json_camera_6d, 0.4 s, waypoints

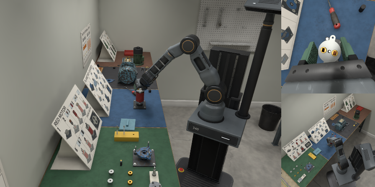R -6 -46 1636, -30 32 90, 92 -15 36, 60. Base. Camera 840, 4 -89 -45
{"arm": {"position": [-0.006, -0.046, 1.636], "rotation": [-0.253, -0.934, 0.253, 0.919, -0.150, 0.364], "gripper": 0.060}, "base": [0.000, 0.000, 0.000]}

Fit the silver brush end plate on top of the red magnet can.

{"arm": {"position": [-0.006, -0.038, 1.640], "rotation": [-0.253, -0.934, 0.253, 0.919, -0.150, 0.364], "gripper": 0.050}, "base": [0.000, 0.000, 0.000]}
